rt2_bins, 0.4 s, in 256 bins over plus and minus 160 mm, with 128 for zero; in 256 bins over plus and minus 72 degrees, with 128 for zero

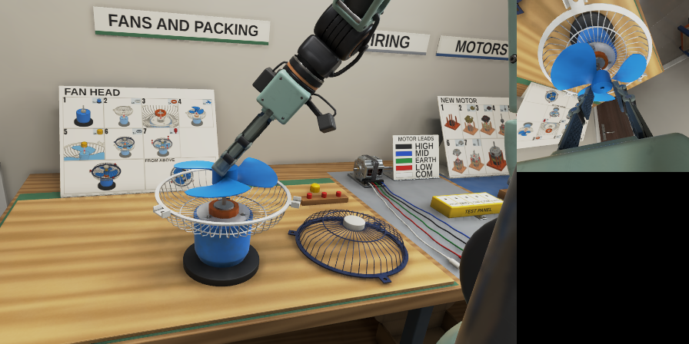R 461 226 229, 17 57 -81, -96 29 0, 44. Base. Camera -163 246 447, 93 -11 -36, -9 -99 7

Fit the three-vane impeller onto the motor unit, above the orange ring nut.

0 128 128 120 128 128 128 190 128 128 128
